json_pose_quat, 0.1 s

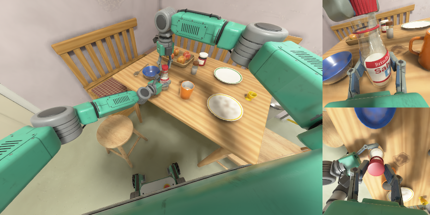R 650 -172 158, 1 0 -100, 17 -98 0, 39. L 655 -178 59, 63 -75 -17, -76 -64 0, 56. Base. Head -14 53. Camera 116 -19 515, 58 -14 -80, -24 -97 0
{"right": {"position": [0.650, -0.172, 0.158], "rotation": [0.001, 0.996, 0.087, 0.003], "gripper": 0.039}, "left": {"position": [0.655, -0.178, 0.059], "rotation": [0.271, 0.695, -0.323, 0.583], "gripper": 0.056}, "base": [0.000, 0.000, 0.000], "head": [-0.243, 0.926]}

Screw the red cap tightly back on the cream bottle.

{"right": {"position": [0.650, -0.172, 0.155], "rotation": [0.000, 0.996, 0.087, 0.001], "gripper": 0.030}, "left": {"position": [0.655, -0.179, 0.059], "rotation": [0.272, 0.695, -0.322, 0.582], "gripper": 0.048}, "head": [-0.244, 0.925]}
